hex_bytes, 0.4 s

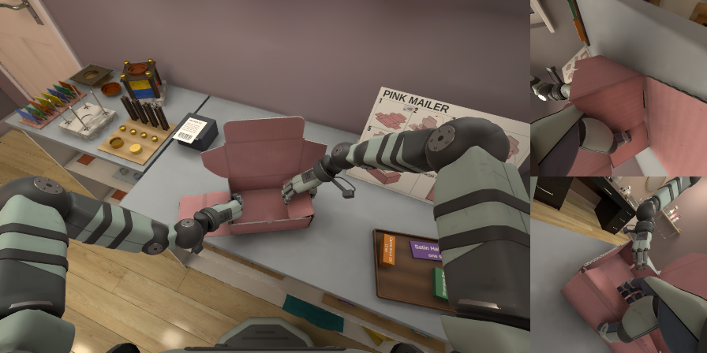R 110 657 388, -1 100 0, -99 -1 -12, 59, tips 13 12 105, 20 84 104, 6 84 104, -9 81 102. L -102 667 381, -9 56 82, -99 -1 -11, 0, tips 13 -34 104, 18 -44 106, 3 -44 105, -10 -43 103. Base. Head 0 54. Camera 710, 0 81 58, 100 0 0

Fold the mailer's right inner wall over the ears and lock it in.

7FD7F780175D5D880D71980080080080080080080080080080280C8028007FD806800800800FFF800800800800800800800800800800800800800800800800800
